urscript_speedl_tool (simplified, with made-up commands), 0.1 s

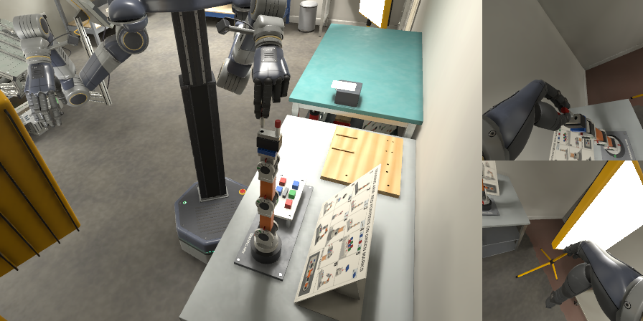R -555 502 797, 0 100 0, 22 0 -98, 96, tips 15 -12 123, 21 106 124, 4 106 125, -13 107 122, -28 104 102. L 34 400 607, -2 98 -21, 0 21 98, 6, tips 16 -34 125, 24 -55 126, 7 -54 126, -10 -43 56, -22 -42 51. Base. Camera 972, -2 67 74, 100 3 0

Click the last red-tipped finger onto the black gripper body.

right: speedl(in_tool([0.000, 0.000, 0.000, 0.00, 0.00, 0.00]), a=5)
right: rq_move(0)
right: set_thumb([0.000, 0.000, 0.000])
right: set_index([0.000, 0.000, 0.000])
right: set_middle([0.000, 0.000, 0.000])
right: set_ring([0.000, 0.000, 0.000])
right: set_little([0.000, 0.000, 0.000])
left: speedl(in_tool([-0.003, -0.003, 0.022, -0.31, 0.16, -0.03]), a=5)
left: rq_move(255)
left: set_thumb([0.000, 0.000, 0.000])
left: set_index([0.000, 0.000, 0.000])
left: set_middle([0.000, 0.000, 0.000])
left: set_ring([0.000, 0.000, 0.000])
left: set_little([0.000, 0.000, 0.000])
set_base([0.000, 0.000, 0.00])
